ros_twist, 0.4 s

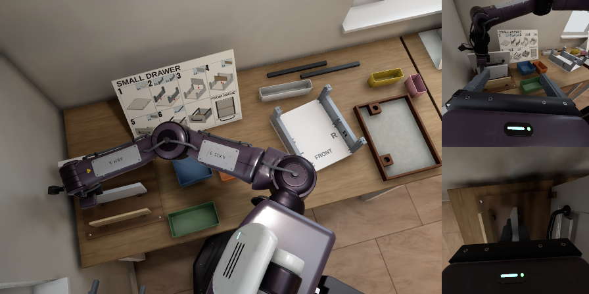R 620 23 92, 13 12 -98, 67 -74 0, 12. L 338 183 313, 35 -90 -27, -93 -36 0, 110. Base. Camera 138 24 1261, 14 -30 -94, -89 -46 1

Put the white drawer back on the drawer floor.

right_twist: {linear: {x: 0.000, y: 0.001, z: 0.090}, angular: {x: 0.00, y: 0.00, z: 0.00}}
right_gripper: {position: 0.000}
left_twist: {linear: {x: 0.000, y: 0.000, z: 0.000}, angular: {x: 0.00, y: 0.00, z: 0.00}}
left_gripper: {position: 0.110}
cmd_vel: {linear: {x: 0.000, y: 0.000}, angular: {z: 0.000}}
